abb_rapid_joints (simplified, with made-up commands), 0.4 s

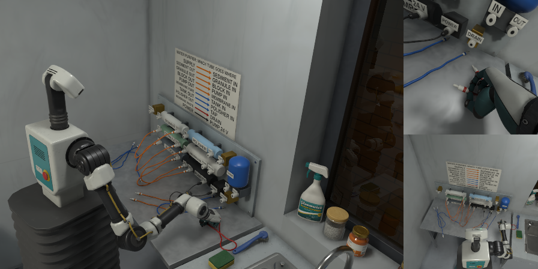R joints 3 27 96 27 -58 23, 478 -366 820, 7 23 -97, 96 -27 0, 0, tips 19 37 106, 21 53 107, 6 45 63, -10 43 56, -22 42 51. Torso joints 397. Base. Camera -600 -1219 1970, 68 58 -44, 66 -75 5
MoveAbsJ [2.6,27.2,95.7,26.7,-57.6,23.4], v10, fine, tool0;
g_MoveTo 0.0;
Set_thumb [18.5,37.1,106.3];
Set_index [20.6,53.0,107.1];
Set_middle [6.1,44.8,62.6];
Set_ring [-9.9,42.6,55.6];
Set_little [-21.9,42.1,51.0];
Set_torso [396.9];
Set_base [0.0,0.0,0.0];

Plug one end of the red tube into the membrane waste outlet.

MoveAbsJ [2.5,26.9,95.5,26.5,-57.4,23.2], v10, fine, tool0;
Set_thumb [19.2,47.3,100.4];
Set_index [20.9,44.3,101.9];
Set_middle [6.1,44.5,63.2];
Set_ring [-10.0,42.4,55.7];
Set_little [-21.6,42.1,51.0];
